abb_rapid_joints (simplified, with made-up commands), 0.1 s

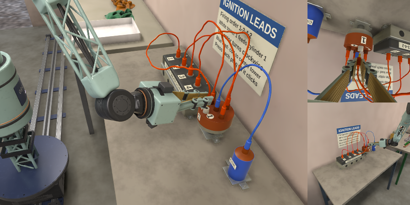R joints 50 53 95 102 61 -147, 876 -555 192, 92 24 -32, -25 97 0, 14. Torso joints 150. Camera 539 -1132 712, 20 74 -64, 97 -26 0
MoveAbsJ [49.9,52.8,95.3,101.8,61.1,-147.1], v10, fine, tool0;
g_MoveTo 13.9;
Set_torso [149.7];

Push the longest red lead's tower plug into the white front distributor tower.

MoveAbsJ [49.9,53.4,95.3,102.2,61.3,-147.7], v50, fine, tool0;
g_MoveTo 0.1;
